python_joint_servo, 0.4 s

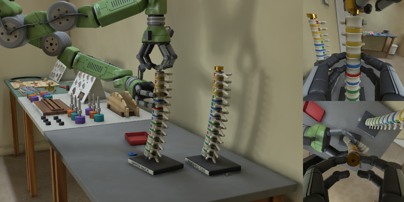R joints 13 25 70 15 55 -141 94, 605 -317 349, 0 0 -100, 61 -79 0, 24, tips 18 -20 130, 18 20 129, -18 16 128, -18 -17 128. L joints -29 32 23 15 110 -50 -5, 615 -296 248, 30 -94 -17, -95 -30 0, 29, tips 19 22 146, 18 -23 146, -18 -24 146, -18 23 146. Torso joints 772. Base. Camera 213 -1713 520, 25 95 -19, 97 -26 -1
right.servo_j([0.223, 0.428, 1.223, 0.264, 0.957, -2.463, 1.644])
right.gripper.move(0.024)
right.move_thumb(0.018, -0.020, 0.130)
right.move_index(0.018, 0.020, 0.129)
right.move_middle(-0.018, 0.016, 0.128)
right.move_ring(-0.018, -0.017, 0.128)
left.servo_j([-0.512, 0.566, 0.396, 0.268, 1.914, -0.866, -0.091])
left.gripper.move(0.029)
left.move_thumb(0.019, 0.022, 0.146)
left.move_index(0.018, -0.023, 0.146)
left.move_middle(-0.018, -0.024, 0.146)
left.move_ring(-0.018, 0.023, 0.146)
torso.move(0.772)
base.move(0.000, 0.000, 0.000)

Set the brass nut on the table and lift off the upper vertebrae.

right.servo_j([0.226, 0.450, 1.178, 0.298, 0.977, -2.487, 1.450])
right.gripper.move(0.008)
right.move_thumb(0.018, -0.013, 0.127)
right.move_index(0.018, 0.010, 0.125)
right.move_middle(-0.018, 0.010, 0.126)
right.move_ring(-0.018, -0.010, 0.126)
left.servo_j([-0.511, 0.566, 0.395, 0.269, 1.915, -0.866, -0.092])
left.gripper.move(0.014)
left.move_thumb(0.018, 0.008, 0.141)
left.move_index(0.019, -0.001, 0.138)
left.move_middle(-0.017, -0.001, 0.137)
left.move_ring(-0.017, 0.002, 0.138)
